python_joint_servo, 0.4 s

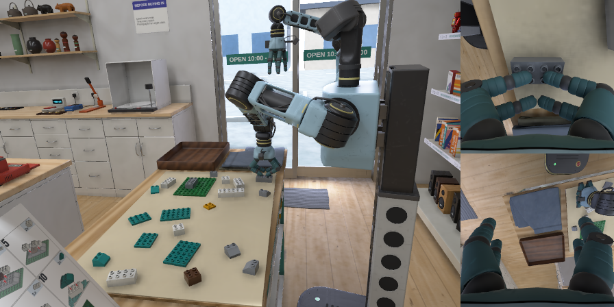R joints 2 140 27 92 -36 107 113, 359 -311 426, 0 0 -100, 0 100 0, 112, tips 19 -66 131, 19 66 131, -19 66 131, -19 -66 131. L joints 111 -5 -121 97 -69 57 98, 355 -73 24, 0 0 -100, 99 14 0, 12, tips 19 14 109, 19 -14 109, -19 -8 106, -19 8 106. Torso joints 650. Base. Camera 0 1060 518, 39 -87 -31, -92 -39 -6
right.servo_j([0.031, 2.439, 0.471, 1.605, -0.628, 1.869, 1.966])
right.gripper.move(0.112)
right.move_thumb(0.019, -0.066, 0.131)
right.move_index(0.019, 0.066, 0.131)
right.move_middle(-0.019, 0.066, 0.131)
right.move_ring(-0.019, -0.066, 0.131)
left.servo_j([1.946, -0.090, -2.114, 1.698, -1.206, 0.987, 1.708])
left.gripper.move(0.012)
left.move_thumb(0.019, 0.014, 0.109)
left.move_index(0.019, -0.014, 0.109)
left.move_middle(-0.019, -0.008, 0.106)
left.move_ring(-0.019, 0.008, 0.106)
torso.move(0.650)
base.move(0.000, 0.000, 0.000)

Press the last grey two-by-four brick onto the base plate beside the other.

right.servo_j([0.032, 2.439, 0.471, 1.605, -0.627, 1.870, 1.966])
left.servo_j([1.961, -0.074, -2.100, 1.708, -1.196, 0.999, 1.700])
left.gripper.move(0.000)
left.move_thumb(0.019, 0.008, 0.105)
left.move_index(0.019, -0.006, 0.104)
left.move_middle(-0.019, -0.006, 0.104)
left.move_ring(-0.019, 0.006, 0.104)
